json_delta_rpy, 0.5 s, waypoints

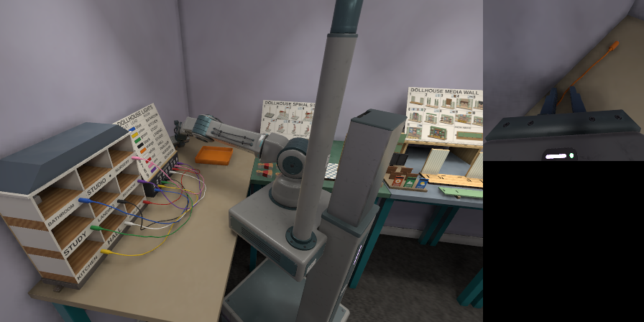R 902 -8 816, 69 -9 -72, -13 -99 0, 25. Base. Camera -278 611 1426, 61 -62 -49, -71 -71 2

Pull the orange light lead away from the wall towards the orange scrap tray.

{"arm": {"position": {"x": 0.1, "y": 0.0, "z": -1.1}, "rotation": {"roll": 0.0, "pitch": 0.1, "yaw": 0.0}, "grip": 0.00}, "base": {"forward": -0.1, "left": 0.0, "turn_left": 0.0}}
